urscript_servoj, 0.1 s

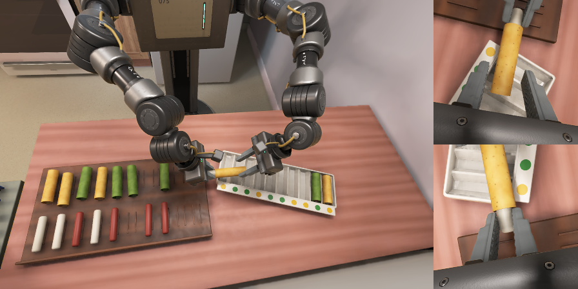R joints 106 1 -123 50 -40 46 -104, 693 2 94, 3 50 -87, 100 -7 0, 18. L joints 109 11 -131 51 -30 59 -111, 701 97 123, -3 -57 -82, -100 6 0, 41. Torso joints 654. Base. Camera 932 -93 725, -46 19 -87, 21 97 10
servoj([1.8418, 0.0212, -2.1436, 0.8780, -0.6903, 0.8036, -1.8227]) # right
rq_move(214) # right
servoj([1.8948, 0.1930, -2.2792, 0.8956, -0.5260, 1.0372, -1.9459]) # left
rq_move(160) # left
set_torso([0.654])
set_base([0.000, 0.000, 0.0000])

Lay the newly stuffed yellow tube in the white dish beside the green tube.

rq_move(221) # right
servoj([1.8630, 0.1674, -2.2679, 0.8901, -0.5143, 1.0079, -1.9384]) # left
set_base([0.000, 0.000, 0.0001])
